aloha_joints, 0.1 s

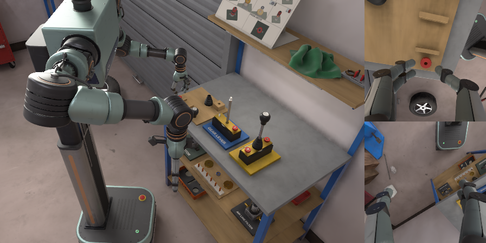R joints -17 112 121 -80 64 122, 392 -407 381, 0 0 -100, 0 100 0, 126, tips 0 -75 146, 12 74 147, -12 74 147. L joints -7 31 91 31 -83 43, 376 414 66, 0 0 -100, -74 -68 0, 38, tips 0 28 145, 12 -27 147, -12 -26 146. Torso joints 941. Base. Camera 419 -1028 1152, -1 74 -68, 100 3 2
[-0.125, 0.533, 1.580, 0.536, -1.451, 0.745, 0.30, 0.000, 0.028, 0.145, 0.012, -0.027, 0.147, -0.012, -0.026, 0.146, -0.295, 1.959, 2.114, -1.392, 1.119, 2.131, 1.00, 0.000, -0.075, 0.146, 0.012, 0.074, 0.147, -0.012, 0.074, 0.147, 0.941, 0.000, 0.000, 0.000]

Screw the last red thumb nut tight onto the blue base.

[-0.137, 0.535, 1.583, 0.538, -1.442, 0.747, 0.30, 0.000, 0.028, 0.145, 0.012, -0.027, 0.147, -0.012, -0.027, 0.146, -0.293, 1.957, 2.115, -1.393, 1.122, 2.133, 1.00, 0.000, -0.075, 0.146, 0.012, 0.074, 0.147, -0.012, 0.074, 0.147, 0.941, 0.000, 0.000, 0.000]
